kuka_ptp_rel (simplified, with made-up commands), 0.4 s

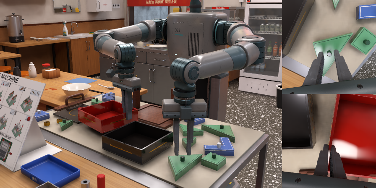R joints 87 5 -90 70 -93 88 -104, 674 54 77, -1 1 -100, -19 -98 -1, 6. L joints 87 34 -92 51 -90 86 -123, 781 382 69, 0 0 -100, -64 77 0, 27. Torso joints 680. Base. Camera 1533 827 517, -74 -61 -29, -63 78 -1

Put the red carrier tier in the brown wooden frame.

R: PTP_REL {A1 0.77, A2 0.03, A3 0.56, A4 0.07, A5 0.58, A6 0.65, A7 0.90}
R: GRIP(0.5)
L: PTP_REL {A1 -0.02, A2 -0.11, A3 -0.01, A4 -0.21, A5 0.00, A6 0.01, A7 -0.09}
